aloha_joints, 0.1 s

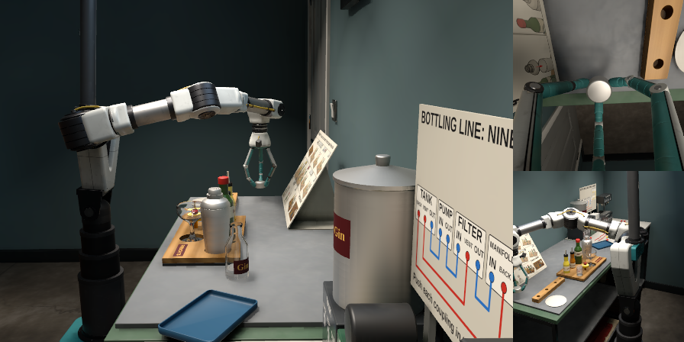R joints 110 -5 -113 54 -64 80 87, 598 169 72, 0 0 -100, -84 54 0, 35, tips 0 -23 198, 21 13 199, -21 13 199. Torso joints 290. Base. Camera 609 -1650 481, -1 98 -19, 100 1 -2
[1.913, -0.086, -1.967, 0.950, -1.118, 1.394, 1.521, 0.20, 0.000, -0.023, 0.198, 0.021, 0.013, 0.199, -0.021, 0.013, 0.199, 0.290, 0.000, 0.000, 0.000]

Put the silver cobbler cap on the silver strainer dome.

[1.978, 0.055, -1.947, 1.122, -1.122, 1.407, 1.544, 0.12, 0.000, -0.004, 0.193, -0.004, -0.003, 0.189, 0.005, -0.003, 0.189, 0.290, 0.000, 0.000, 0.000]
